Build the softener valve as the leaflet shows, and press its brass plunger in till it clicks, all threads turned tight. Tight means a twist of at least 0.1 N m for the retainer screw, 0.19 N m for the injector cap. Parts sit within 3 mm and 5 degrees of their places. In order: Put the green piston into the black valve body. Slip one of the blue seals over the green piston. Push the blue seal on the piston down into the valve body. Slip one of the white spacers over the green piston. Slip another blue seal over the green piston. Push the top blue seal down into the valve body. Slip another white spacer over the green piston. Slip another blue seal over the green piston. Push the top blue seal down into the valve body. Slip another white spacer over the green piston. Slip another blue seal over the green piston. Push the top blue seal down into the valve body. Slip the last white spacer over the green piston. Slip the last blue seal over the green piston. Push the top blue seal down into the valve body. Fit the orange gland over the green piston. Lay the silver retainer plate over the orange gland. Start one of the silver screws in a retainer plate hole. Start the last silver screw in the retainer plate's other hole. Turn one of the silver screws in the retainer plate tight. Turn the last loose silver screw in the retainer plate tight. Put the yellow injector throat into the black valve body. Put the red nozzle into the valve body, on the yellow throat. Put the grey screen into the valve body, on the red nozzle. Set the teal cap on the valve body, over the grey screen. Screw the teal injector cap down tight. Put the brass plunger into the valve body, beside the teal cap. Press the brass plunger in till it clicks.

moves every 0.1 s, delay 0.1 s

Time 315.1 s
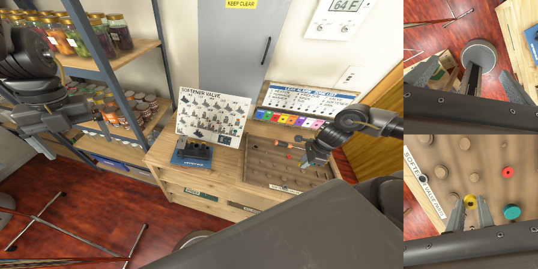C548 R618646332500600500532500595022e649556286 L420573302493599487581513557110e404475254 E480548

R445494513500498501500
R445494513500497500500
R445494513500497500500
R445494513500497501500e467493548 Le501500500
R445493513500498501500
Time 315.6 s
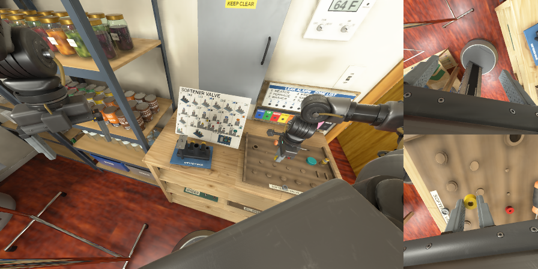C548 R589643339501600500528500596022e637554310 L420573302493599487581513557110e403475254 E480548

R445493513500498500500
R445494512500498500500e456487543
R445494512500497501500e452485539
R446493513
R445493513500498500500
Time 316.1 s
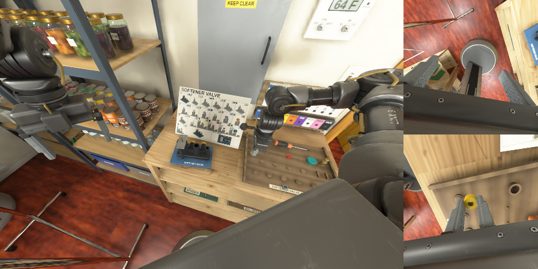C548 R561640345500600500524500597022e615548333 L420573302493599487581513557110e404475254 E480548

R446494512500497500500
R446495511e447490523
R446496511500498501500e445485519
R446495511501498500500e445487516
R447496510501497500500e447494512
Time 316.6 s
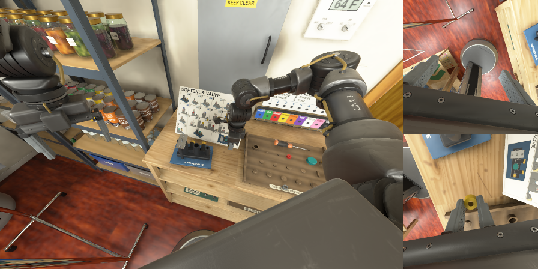C548 R533637351500600500520500598022e587543346 L420573302493599487581513557110e404475254 E480548

R450499507
R455499507500498501500
R460499506500498501500
R467500504
R471500503500499500500
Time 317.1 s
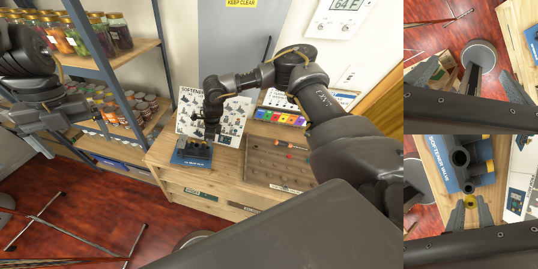C548 R508635356500600500516500599022e563541351 L420572302493599487581513557110e404475254 E480548

R477500503
R481501503
R485502502
R486504502501499501500
R489508501
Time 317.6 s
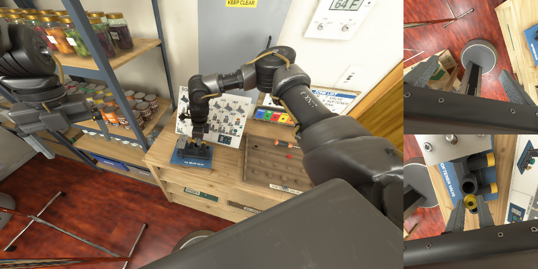C548 R496636357500600500515500599022e551543351 L420573302493599487581513557110e404475254 E480548

R493510501500500500500
R497509501
R499506501
R500504500e498499500
hold
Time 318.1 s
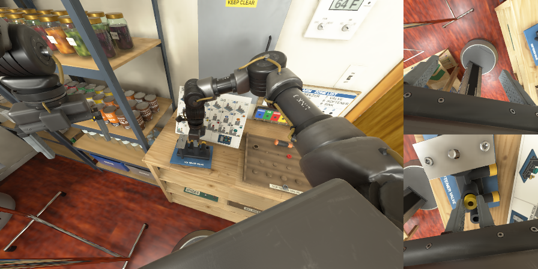C548 R492640358500600500515500599022e548546350 L420573302493599487581513557110e404475254 E480548

hold
hold
hold
hold
R500500499
R500501499
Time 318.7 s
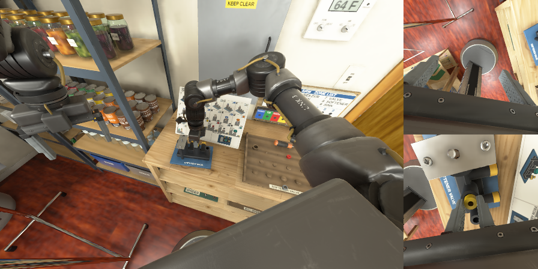C548 R492641358500600500515500599022e547546350 L420573302493599487581513557110e404475254 E480548

R500503499
R500504500
R500504500
R500503500
R500503500
